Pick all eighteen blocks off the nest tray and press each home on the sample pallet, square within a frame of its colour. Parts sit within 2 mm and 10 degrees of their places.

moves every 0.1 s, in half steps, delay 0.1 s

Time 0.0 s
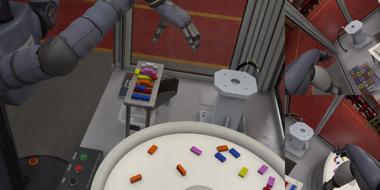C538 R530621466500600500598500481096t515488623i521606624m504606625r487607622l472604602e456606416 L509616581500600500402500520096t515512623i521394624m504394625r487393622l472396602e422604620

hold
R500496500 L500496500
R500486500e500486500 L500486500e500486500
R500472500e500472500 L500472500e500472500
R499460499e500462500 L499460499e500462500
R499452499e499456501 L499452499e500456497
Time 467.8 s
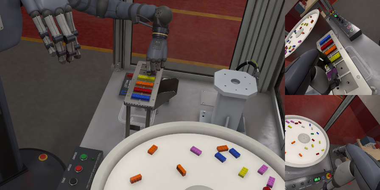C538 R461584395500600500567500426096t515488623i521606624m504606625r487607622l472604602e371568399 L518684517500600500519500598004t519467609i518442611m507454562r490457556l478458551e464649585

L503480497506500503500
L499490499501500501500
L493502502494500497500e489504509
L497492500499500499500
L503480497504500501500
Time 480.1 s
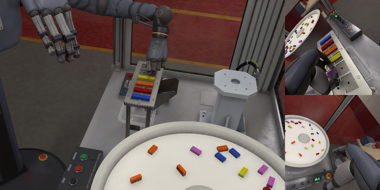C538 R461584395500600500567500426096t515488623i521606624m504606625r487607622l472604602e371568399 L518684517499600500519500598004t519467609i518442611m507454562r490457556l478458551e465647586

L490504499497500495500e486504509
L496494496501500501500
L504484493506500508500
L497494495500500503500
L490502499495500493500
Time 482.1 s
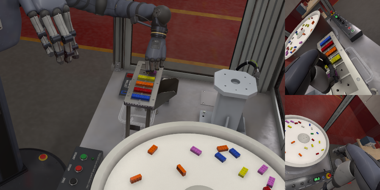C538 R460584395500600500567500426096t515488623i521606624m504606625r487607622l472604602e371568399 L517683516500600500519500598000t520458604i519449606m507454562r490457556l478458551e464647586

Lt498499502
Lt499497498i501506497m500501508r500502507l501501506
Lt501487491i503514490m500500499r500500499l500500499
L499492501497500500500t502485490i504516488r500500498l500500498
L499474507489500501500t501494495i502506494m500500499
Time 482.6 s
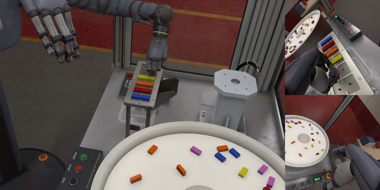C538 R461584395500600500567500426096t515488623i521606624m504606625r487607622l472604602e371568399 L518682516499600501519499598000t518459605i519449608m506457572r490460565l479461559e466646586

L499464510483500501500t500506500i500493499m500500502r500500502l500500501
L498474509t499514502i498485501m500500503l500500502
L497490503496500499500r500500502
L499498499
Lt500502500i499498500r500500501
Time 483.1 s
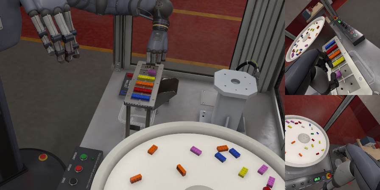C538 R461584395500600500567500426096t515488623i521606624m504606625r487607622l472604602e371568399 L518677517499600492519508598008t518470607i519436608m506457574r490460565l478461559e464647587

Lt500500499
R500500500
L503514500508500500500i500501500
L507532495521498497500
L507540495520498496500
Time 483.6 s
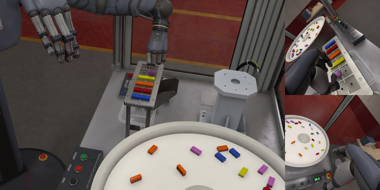C538 R461584395500600500567500426096t515488623i521606624m504606625r487607622l472604602e371568399 L518678517499600494519506598011t518472606i518434608m506457574r490460566l478461559e464647587

L503534497
L500524500494500500500
L500516503485500502500
L499512504485500502500
L499510504
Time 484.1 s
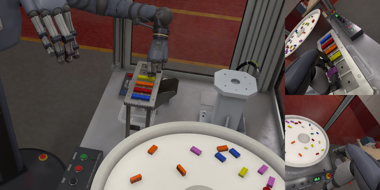C538 R461584395500600500567500426096t515488623i521606624m504606625r487607622l472604602e371568399 L519685517500600498518502598011t518472606i518435608m506457574r490460566l478461559e464648586

L500510503i500500499
hold
Li499501500
hold
Lt499498501
Lt500495500i501505500
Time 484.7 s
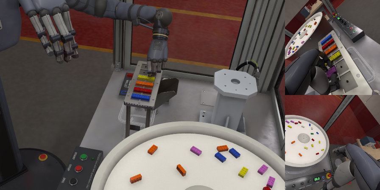C538 R460584395500600500567500426096t515488623i521606624m504606625r487607622l472604602e371568399 L519686517499600494518506598011t518471606i517434607m506457574r490460566l478461559e463650586

hold
hold
Lt499503500i500505500
Li500504501
Lt500498498i500504498r500500499
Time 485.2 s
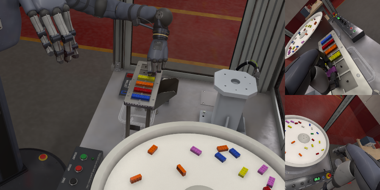C538 R460584395500600500567500426096t515488623i521606624m504606625r487607622l472604602e371568399 L519686517499600494518506598005t518468606i518439608m506457574r490460566l478461559e463650586

Lt501488494i502510493m500500497r500500497l500500498
Lt503480490i504516489l501500497
Lt502481489i504518488m500500497r500500497
Lt502479489i504520488m500500497r500500497l501499497
Lm500500497r500500497
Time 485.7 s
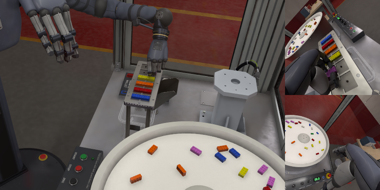C538 R460584395500600500567500426096t515488623i521606624m504606625r487607622l472604602e371568399 L519686517499600494518506598003t518467605i518440607m506457570r490460563l479461557e463650586

Li504520487m500500497r500500497l500500498
Lm500500497r500500497l500500498
hold
L499506501m500500497r500499498l500499498
L500506500506502500500
L501504499509502502500
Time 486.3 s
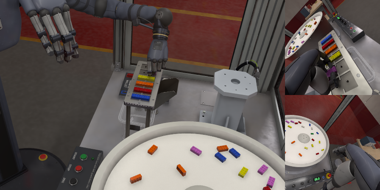C538 R460584395500600500567500426096t515488623i521606624m504606625r487607622l472604602e371568399 L519686517499600494518506598003t518466606i519440608m506457565r490460558l479460553e463650586

L504502498509500508500t502480488m500499499r499499499l500499499
L501502499507500501500
L492506500505500488500
L494504500505500491500t502479487m500499499r500499499
L504500498510500507500
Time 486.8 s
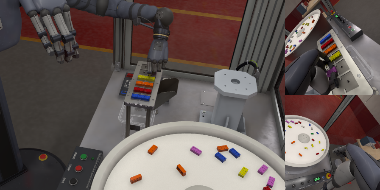C538 R461584395500600500567500426096t515488623i521606624m504606625r487607622l472604602e371568399 L519686517501600499518501598003t518467607i519441608m506456563r490458557l478458551e464648586

L501502499509500505500
L494504500502500491500e491496513
L496504499503500494500
L504500498506500508500
L501500499504500504500
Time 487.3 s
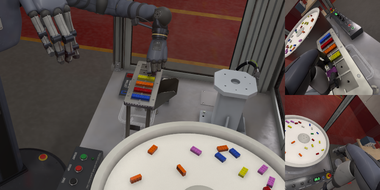C538 R461584395500600500567500426096t515488623i521606624m504606625r487607622l472604602e371569399 L519685517502600501518498598004t518467607i519441608m506455563r490458556l478458551e465646587

L494504500501500490500
L494502500501500493500
L504498498503502508500
L501500499505502507500
L493502499501500493500
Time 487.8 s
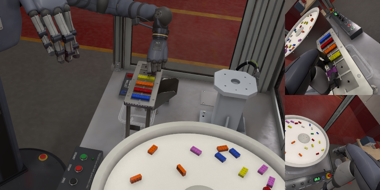C538 R461584395500600500567500426096t515488623i521606624m504606625r487607622l472604602e371569399 L519685517499600502519498598004t518466607i519441609m506455563r490458556l478458551e466645586

L494500500501500493500
L504498498502500507500
L501498499503500505500
L494502500500500492500
L494500500500500494500e491496510
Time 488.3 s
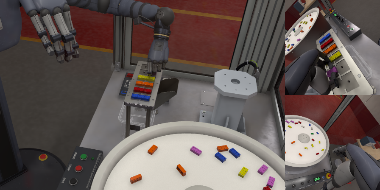C538 R461584395500600500567500426096t515488623i521606624m504606625r487607622l472604602e371569399 L519685517499600503519497598004t518467607i519441608m506455563r490458556l478458551e467645586

L504496498503500508500
L501496499503500505500
L493500502500500492500t502481487i503518488r500499499
L494498500498500493500t502479485i504519486
L504496498502500507500
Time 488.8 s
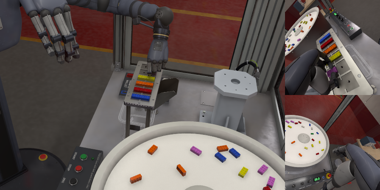C538 R461584395500600500567500426096t515488623i521606624m504606625r487607622l472604602e371568399 L519685517501600503518497598004t518466607i519441608m506455563r490458556l478458551e466644587

L501496499503500505500
L494500500500500492500
L497498500498500493500
L504494498500500508500
L501496499502500507500
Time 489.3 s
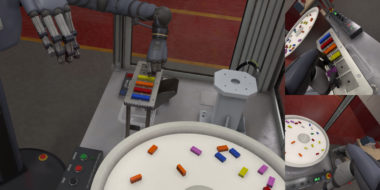C538 R461584395500600500567500426096t515488623i521606624m504606625r487607622l472604602e371568399 L519685517502600503518497598004t518467607i518441608m506455563r490457556l478458551e465644588

L493498502500500492500
L496496502498500493500e492496512
L504494498502500507500
L501494499502500504500
L493498502498500490500
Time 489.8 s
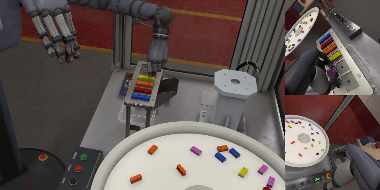C538 R461584395500600500567500426096t515488623i521606624m504606625r487607622l472604602e371569399 L519685517499600503519497598004t518467607i518441608m506455563r490457556l478458551e467642587

L494496500498500493500
L504494498502500510500
L501494499502500507500
L493498502498500490500
L496496502498500493500
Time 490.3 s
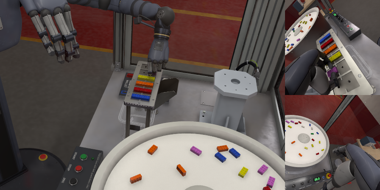C538 R461584395500600500567500426096t515488623i521606624m504606625r487607622l472604602e371569399 L519685517498600504519497598004t518467607i518441608m506455563r490457556l478458551e468641587

L503492500500500508500
L501494499502500507500
L493498502500500492500
L494496500498500493500e491496510
L503492500502500507500
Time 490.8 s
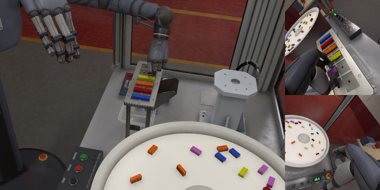C538 R461584395500600500567500426096t515488623i521606624m504606625r487607622l472604602e371569399 L519685517501600503519497598004t518466607i518441608m506455563r490457556l478458551e466642588

L501494499502500507500
L493496502498500493500
L494496500498500493500
L503492500502500507500
L500492500500500506500
